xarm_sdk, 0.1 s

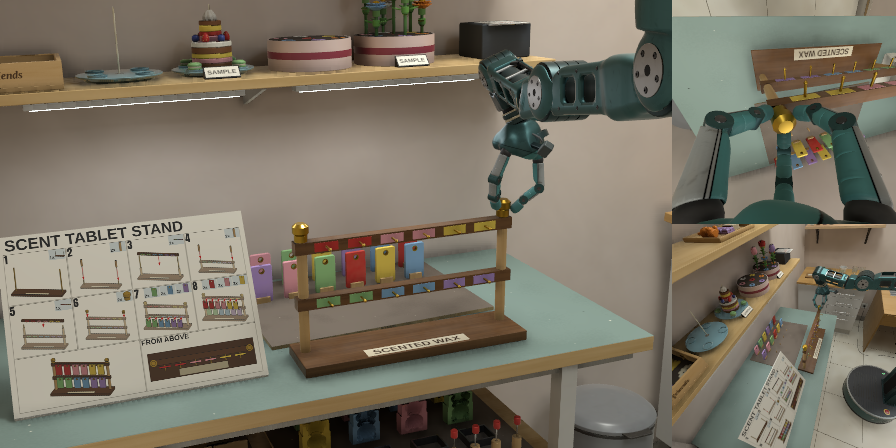R 640 -89 256, 2 27 -96, 54 81 24, 27, tips 0 -23 152, 18 11 152, -19 11 152. Base. Camera -701 700 667, 91 -31 -28, -33 -94 -3
arm.set_servo_cartesian([640.0, -88.7, 256.3, 166.2, -7.7, 148.0])
arm.set_gripper_position(157)
arm.move_thumb(0.0, -23.2, 151.5)
arm.move_index(18.2, 10.5, 152.1)
arm.move_middle(-18.7, 10.8, 152.4)
base.move(0.0, 0.0, 0.0)

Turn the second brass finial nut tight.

arm.set_servo_cartesian([639.2, -88.7, 256.9, 166.0, -7.8, 167.3])
arm.set_gripper_position(170)
arm.move_thumb(0.0, -24.5, 151.7)
arm.move_index(18.7, 10.7, 152.0)
arm.move_middle(-19.3, 11.1, 152.3)
base.move(-0.1, 0.0, 0.0)
